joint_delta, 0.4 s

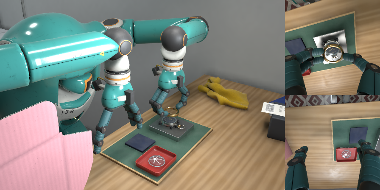R joints 128 68 -76 115 106 -92 -15, 459 -133 97, 0 -1 -100, -1 100 -1, 126, tips 0 -75 146, 12 74 147, -12 74 147. L joints 119 58 -68 111 -82 97 154, 472 95 69, 1 2 -100, 28 96 2, 44, tips 0 33 131, 12 -28 131, -12 -28 131. Torso joints 309. Base. Camera 870 -577 501, -54 72 -44, 79 61 2

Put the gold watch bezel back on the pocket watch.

Rt500499500i500500500m500500500 L477510503510491475494485t500486495i500511495m500511496 B500500500
